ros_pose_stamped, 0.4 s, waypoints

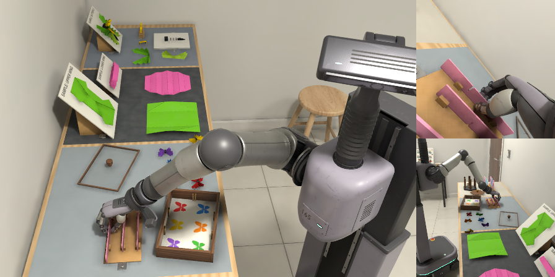R 507 -381 26, 21 -13 -97, 83 -50 24, 7, tips 12 29 104, 20 49 105, 5 49 105, -8 34 56. Base. Camera 766 401 982, -47 -62 -62, -81 59 3
pose: {position: {x: 0.5075, y: -0.3808, z: 0.0256}, orientation: {x: 0.863, y: 0.490, z: 0.060, w: 0.107}}
gripper: {position: 0.0073}
thumb: {thumb_x: 0.0124, thumb_y: 0.0292, thumb_z: 0.1045}
index: {index_x: 0.0200, index_y: 0.0491, index_z: 0.1053}
middle: {middle_x: 0.0052, middle_y: 0.0490, middle_z: 0.1054}
ring: {ring_x: -0.0083, ring_y: 0.0337, ring_z: 0.0559}
base: {forward: 0.0000, left: 0.0000, turn_left: 0.000}

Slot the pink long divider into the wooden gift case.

pose: {position: {x: 0.5075, y: -0.3808, z: 0.0267}, orientation: {x: 0.861, y: 0.494, z: 0.060, w: 0.107}}
gripper: {position: 0.0000}
thumb: {thumb_x: 0.0125, thumb_y: 0.0354, thumb_z: 0.1045}
index: {index_x: 0.0200, index_y: 0.0428, index_z: 0.1053}
middle: {middle_x: 0.0052, middle_y: 0.0427, middle_z: 0.1054}
ring: {ring_x: -0.0086, ring_y: 0.0336, ring_z: 0.0553}
base: {forward: -0.0007, left: 0.0004, turn_left: 0.000}
